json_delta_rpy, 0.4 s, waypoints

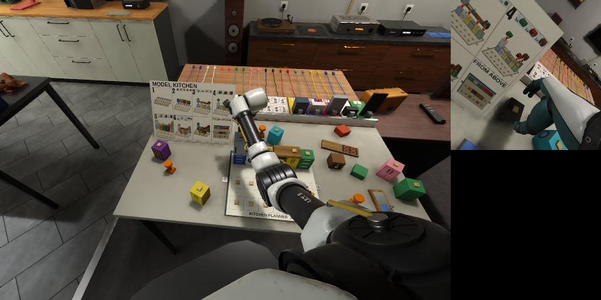R 622 -383 105, -1 0 -100, 92 -39 -1, 65, tips 15 7 124, 23 86 125, 6 86 125, -10 40 66, -21 39 60. Base. Head -24 50. Camera 63 -35 695, 58 -26 -77, -41 -91 0

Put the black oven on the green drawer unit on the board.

{"arm": {"position": {"x": 2.0, "y": -0.7, "z": -55.8}, "rotation": {"roll": -0.2, "pitch": -0.6, "yaw": -0.3}, "thumb": {"thumb_x": 0.1, "thumb_y": 0.9, "thumb_z": 0.0}, "ring": {"ring_x": -0.1, "ring_y": -0.3, "ring_z": -0.3}, "little": {"little_x": 0.1, "little_y": -0.4, "little_z": -0.4}}, "base": {"forward": 0.0, "left": -0.1, "turn_left": 0.0}}
